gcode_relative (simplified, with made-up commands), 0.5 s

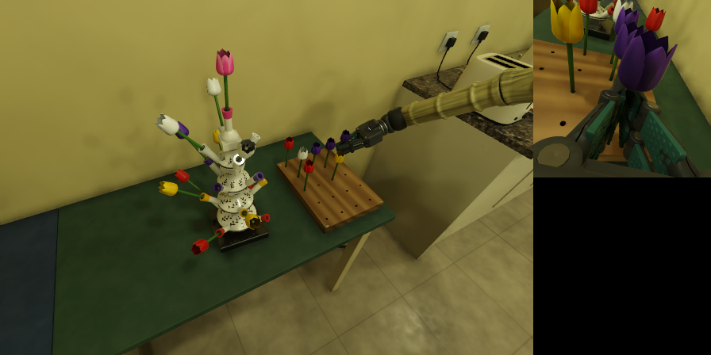R 886 -412 73, 29 86 -43, 95 -32 0, 5. Base. Camera 438 276 706, 55 -42 -72, -58 -82 3

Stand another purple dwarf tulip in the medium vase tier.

G91 G1 X-53.3 Y22.4 Z72.2 A-0.8 B1.2 C-0.4 S0.0
